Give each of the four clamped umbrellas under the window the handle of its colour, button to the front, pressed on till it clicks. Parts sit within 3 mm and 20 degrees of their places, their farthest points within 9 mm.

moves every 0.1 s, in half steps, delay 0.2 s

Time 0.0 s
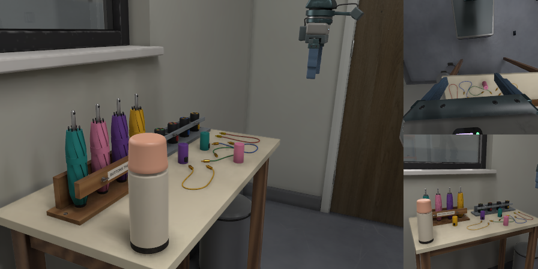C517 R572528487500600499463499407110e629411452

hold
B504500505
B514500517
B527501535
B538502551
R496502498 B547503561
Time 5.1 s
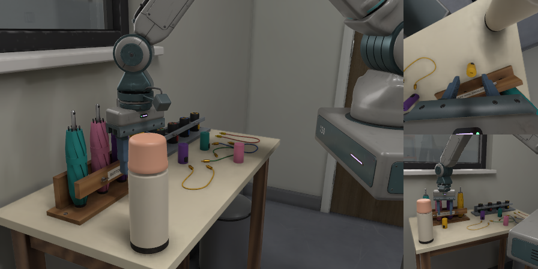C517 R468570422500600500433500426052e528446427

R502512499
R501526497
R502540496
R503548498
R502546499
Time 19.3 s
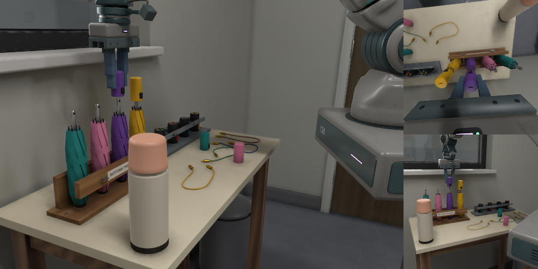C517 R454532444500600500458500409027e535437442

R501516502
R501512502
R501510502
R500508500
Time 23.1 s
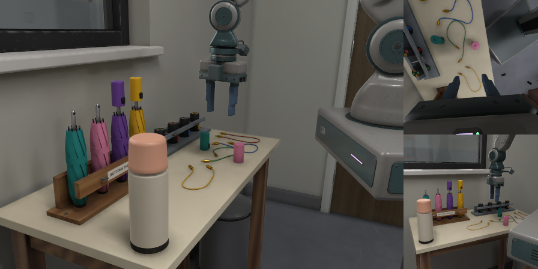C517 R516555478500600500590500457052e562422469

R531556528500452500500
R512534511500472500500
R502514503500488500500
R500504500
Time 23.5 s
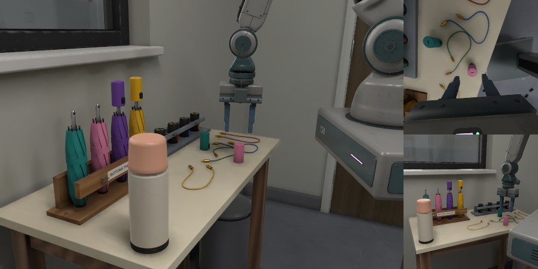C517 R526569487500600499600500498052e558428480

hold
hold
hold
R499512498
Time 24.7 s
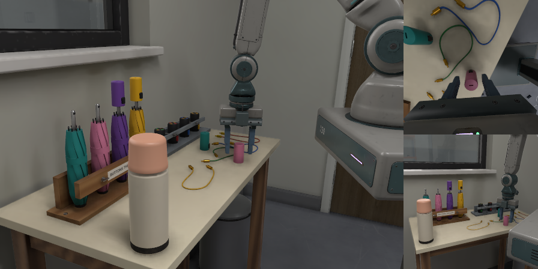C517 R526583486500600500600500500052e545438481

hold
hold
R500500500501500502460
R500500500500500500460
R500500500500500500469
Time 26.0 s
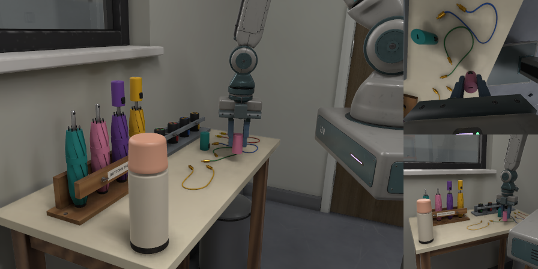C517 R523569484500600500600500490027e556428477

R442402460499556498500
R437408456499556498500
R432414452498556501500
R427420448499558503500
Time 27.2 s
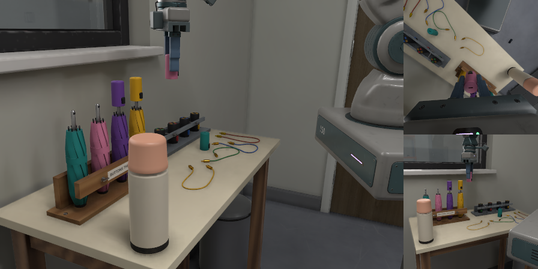C517 R477520451500600500525500403027e555422450

R401494431498556501500
R410506437499554503500
R427516448499548503500
R447518463499536503500
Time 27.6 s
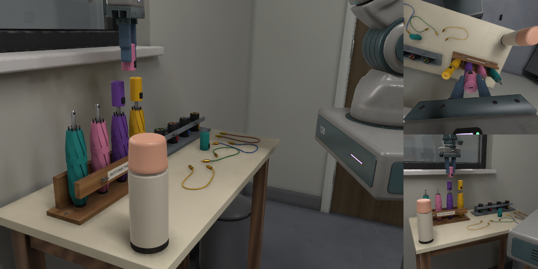C517 R456517436501600500482500402027e539433442

R471512481498520501500
R488504493498510501500
hold
R500500500
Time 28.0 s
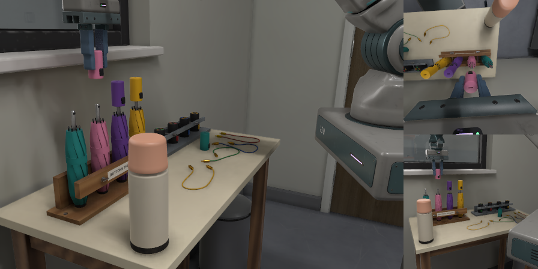C517 R447520428500600500461500408027e532439438

hold
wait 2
R502510499
R503522501
R503534501
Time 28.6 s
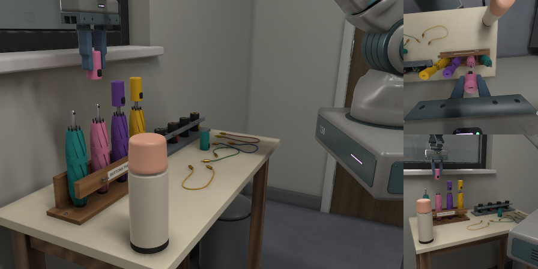C517 R447521428500600500460500408027e532440438

R502538499
R502536499
R500532500
R500526500
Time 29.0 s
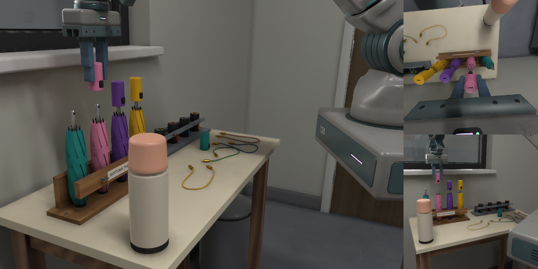C517 R447528428500600500460500408027e531441438

R500522500
R500518500
R500518500
R499518503
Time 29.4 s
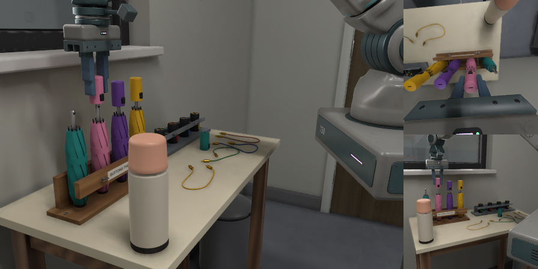C517 R447533428500600500460500408027e529442438

R498514501
R498510501
R498508501
hold
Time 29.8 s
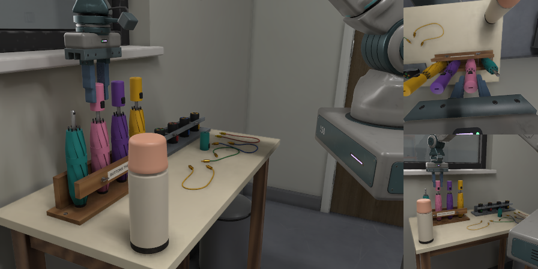C517 R447536428500600500460500408027e528444437

hold
R498516501
R500524500
R498530501
R498536501
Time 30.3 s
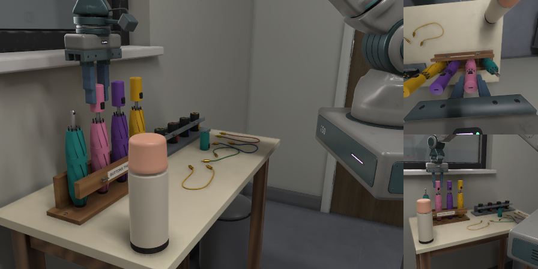C517 R447536428499600500460499408027e528444437

hold
hold
hold
hold
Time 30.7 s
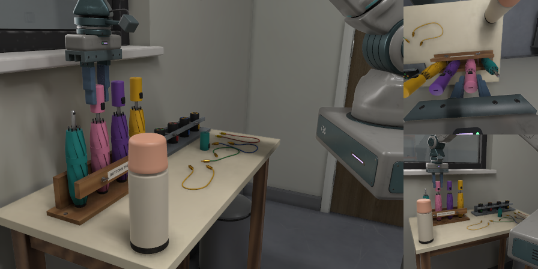C517 R447537428500600500460500408027e528444437

R499516503
R499500503
R501496502
hold
hold
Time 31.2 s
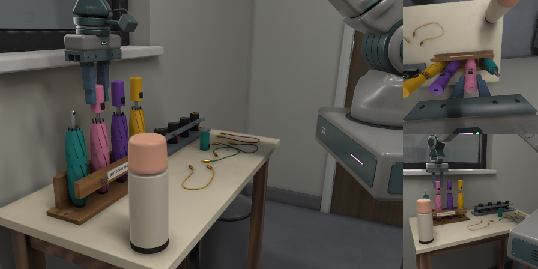C517 R447537428500600500460500408027e529443437

R499496503502500499525
hold
R501496502
hold
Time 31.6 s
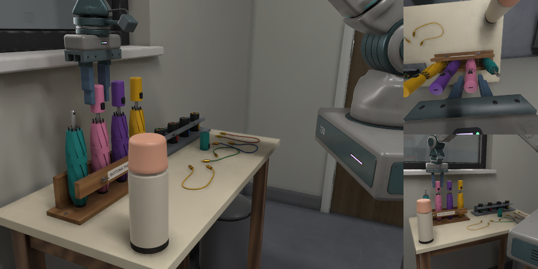C517 R447536428500600500460500409052e529443437

R507496496500498500500
R517490493
R539482498500498500500
R568472505500496500500
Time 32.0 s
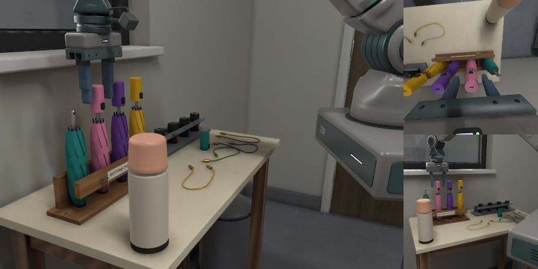C517 R450535428500600500460500408052e530442437

R588474528500492500500
R594488558500492500500
R586506582500494500500
R578516595499492498500
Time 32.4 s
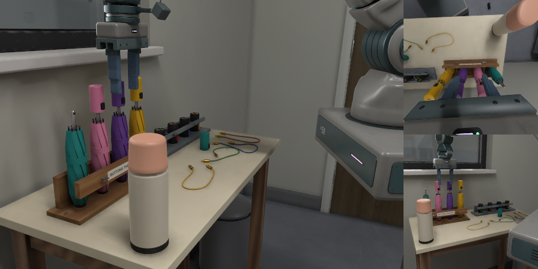C517 R466531434500600500465500406052e544429441

R570524600501492497500
R562532603502494499500
R556536605500492500500
R550540606499492498500
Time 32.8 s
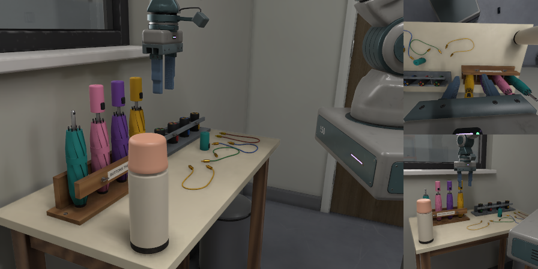C517 R483537459500600500470500405052e552423449

R545542607502494499500
R544546605502494499500
R541550605500492500500
R538554607500492500500
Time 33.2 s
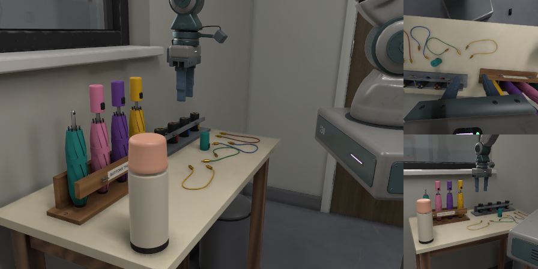C517 R492545479500600500475500403052e552424460

R536560604502492499500
R532564599502494499500
R525566584500494500500
R519564564500494500500
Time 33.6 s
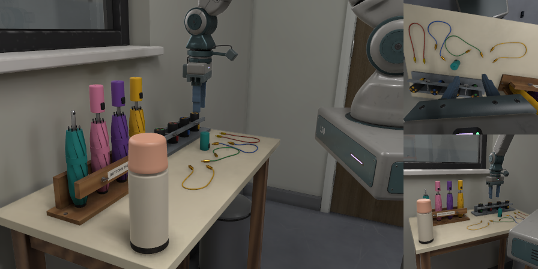C517 R499558502500600500481500402052e549431474

R512550540
R504530517501498502500
R502514503501498502500
hold
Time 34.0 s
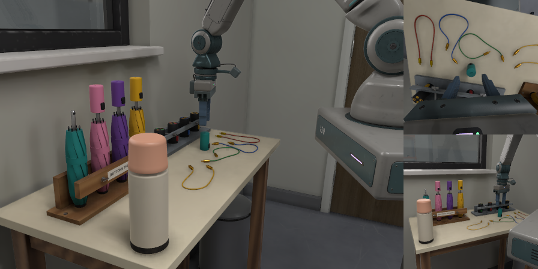C517 R502569512500600500484500401052e546438483

hold
hold
R499512498
R501526497
R501540497
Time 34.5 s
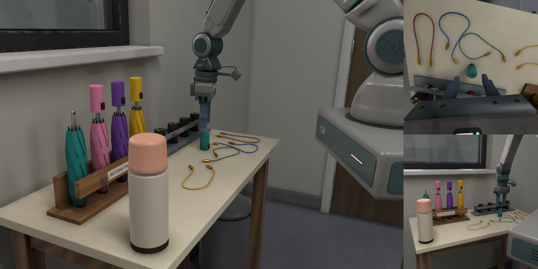C517 R502570512500600500484500401052e545439484

R501546497
R499546498
R499540498
R500526500
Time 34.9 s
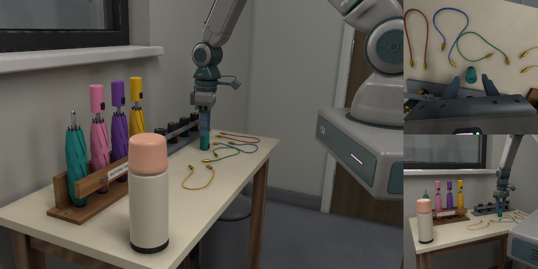C517 R502579511500600500484500401052e541445486

R500514500
hold
hold
R500500500
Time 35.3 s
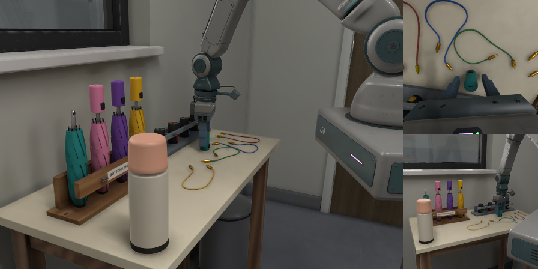C517 R502584511500600500484500401052e539448487

hold
R500500500500500500460
R500500500500500500460
R500500500500500500460
R500500500500500500490
R500498500500500500490
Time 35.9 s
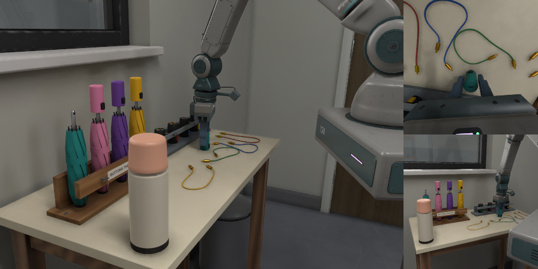C517 R502584511500600500484500401027e539448487

R500486500500500500490
R501470497
R498440494
R496414491
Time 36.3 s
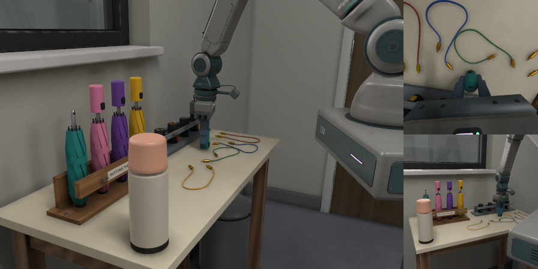C517 R502581511500600500484500401027e540445486

R489396483499504498500
R483388475499506498500
R477388465500506500500
R473392456500506500500
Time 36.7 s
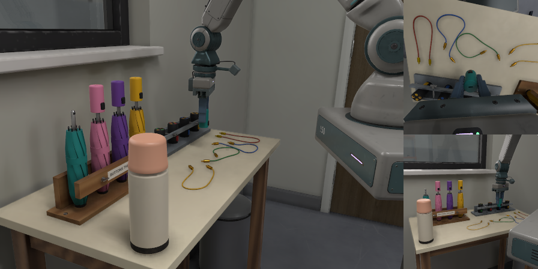C517 R499556506500600500481500402027e549433477

R466400446500506500500
R459408438500506500500
R453416430500506500500
R451424422499506498500
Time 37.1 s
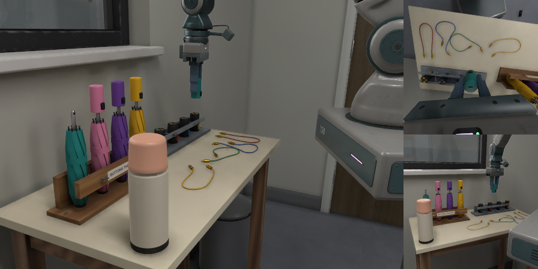C517 R493537496500600500477500403027e556423465

R444434417500506500500
R441444412500506500500
R439452409500506500500
R438460407498506501500
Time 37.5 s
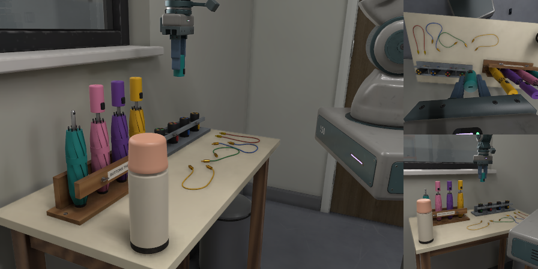C517 R481522477500600501473501404027e557421457

R435468404498506501500
R436476401500506500500
R435486399500506500500
R433492400498506501500
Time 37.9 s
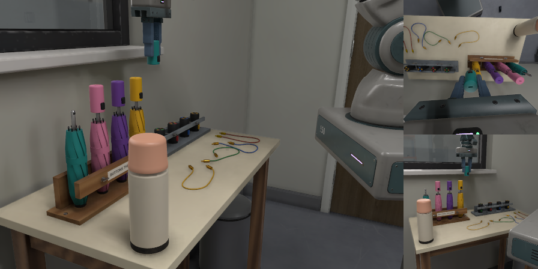C517 R467514456500600500468501405027e550425450

R433500400498506501500
R433506400500506500500
R433516400500506500500
R435522404498506501500
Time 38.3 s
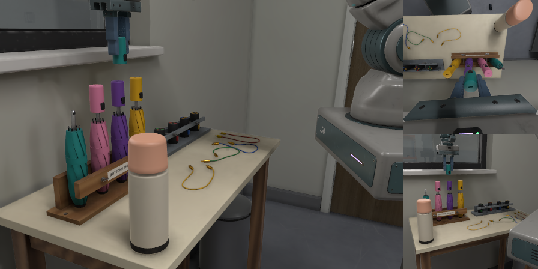C517 R453514434501600500464501407027e538433441

R447524417499506503500
R459522436499504503500
R473516460
R485510481500502500500
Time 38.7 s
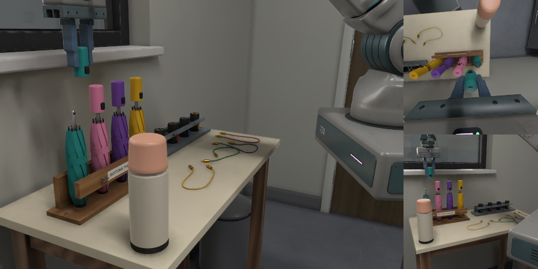C517 R441519415500600500460500408027e527446432

hold
hold
hold
hold
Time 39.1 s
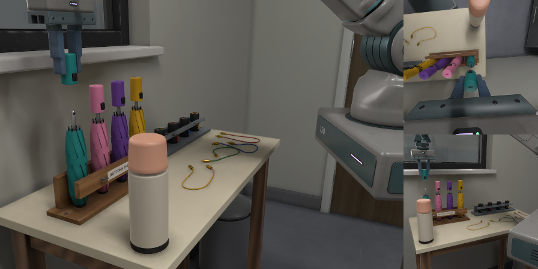C517 R440520413500600501459501409027e525449430

R500500500
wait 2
R502510499
R502522499
R503532501
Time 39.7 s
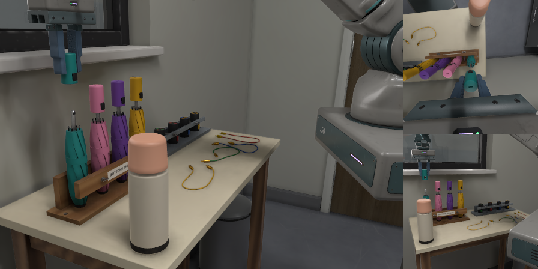C517 R440521413500600500459500409027e525449430

R503538501
R502534499
R500530500
R500526500e494506509
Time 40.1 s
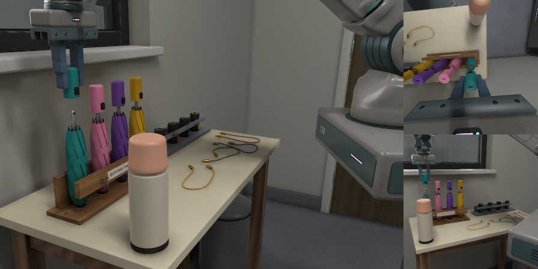C517 R440529413500600500459501409027e525450430

R501522502e494506509
R500520500
R499518498
R500516500
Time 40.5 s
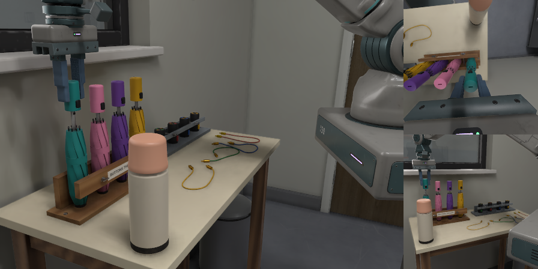C517 R440534413500600500459500409027e523451431

R501512502
R500508500
R500508500
hold
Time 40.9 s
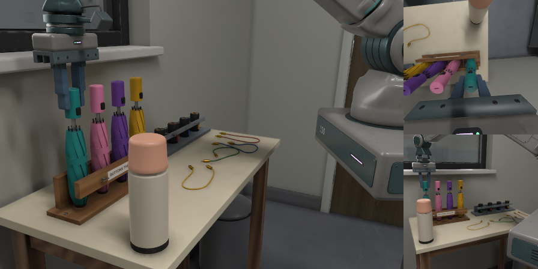C517 R440536413500600500459500409027e523452431

hold
R500514500
R500524500
R500530500
R500536500
hold
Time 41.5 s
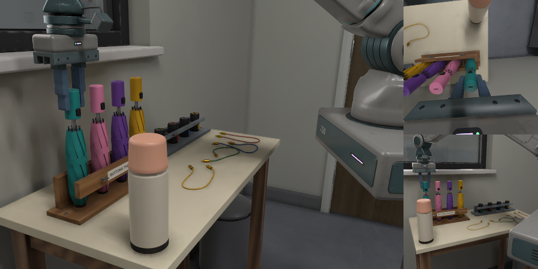C517 R440537413499600500459500409027e523452431

hold
R501516502
R501500502
R501496502
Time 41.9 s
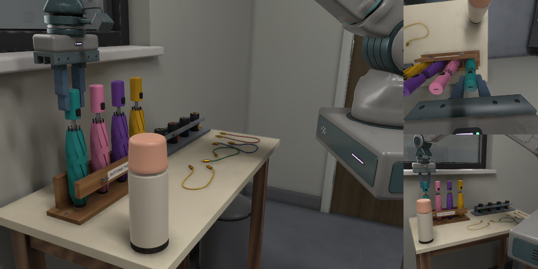C517 R440536413499600500459500409027e523452431

hold
hold
R500498500
hold
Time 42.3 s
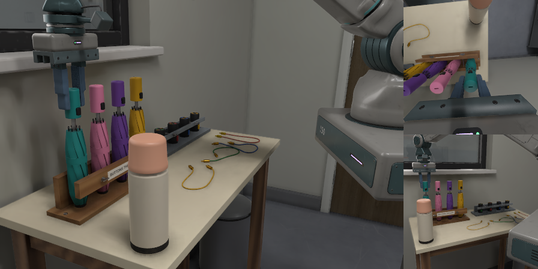C517 R440536413500600500459500409027e523452431

hold
R500492500
R500482500
R500464500
R500450500
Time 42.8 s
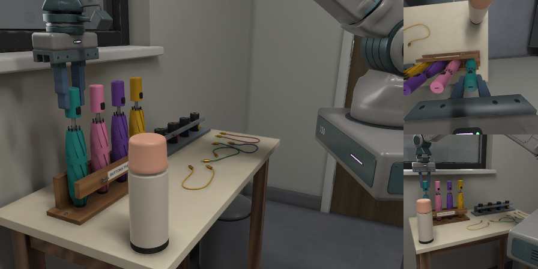C517 R440535413500600500459501409027e523452431

R500446500
R501452502
R500466500
R500480500
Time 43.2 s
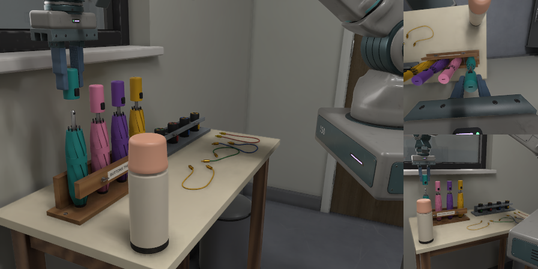C517 R440524413500600500459500409027e525449431

hold
hold
hold
hold
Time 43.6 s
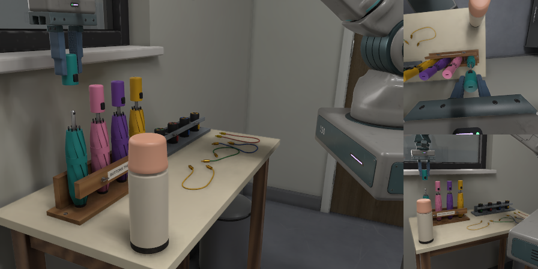C517 R440521413500600500459500409027e525449431

hold
R500510500
R500520500
R500532500
R500536500
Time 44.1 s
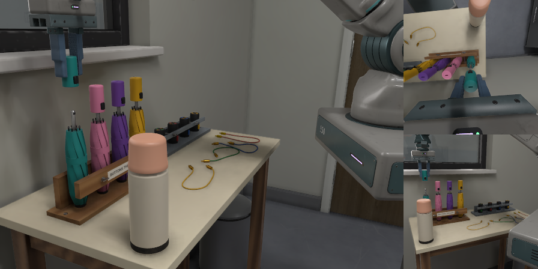C517 R440523413500600500459501409027e525449431

R500534500
R500528500
R500524500
R500522500
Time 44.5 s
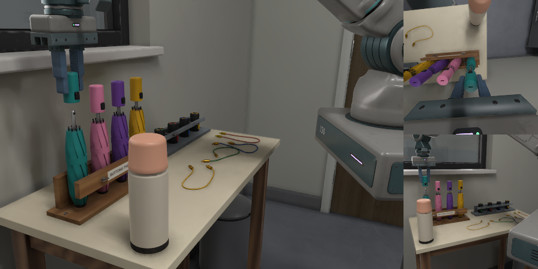C517 R440530413500600500459501409027e524451431

R500520500
R500518500
R500516500
R500512500
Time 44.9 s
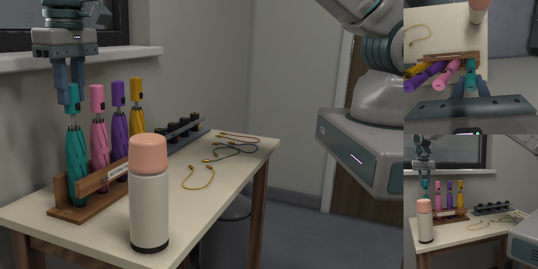C517 R440535413500600500459501409027e523452431

R500510500
R500508500
hold
hold
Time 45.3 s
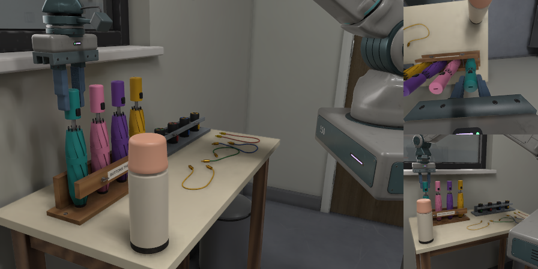C517 R440536413500600500459500409027e523452431

R500520500
R500534500
R500540500
R500546500
hold
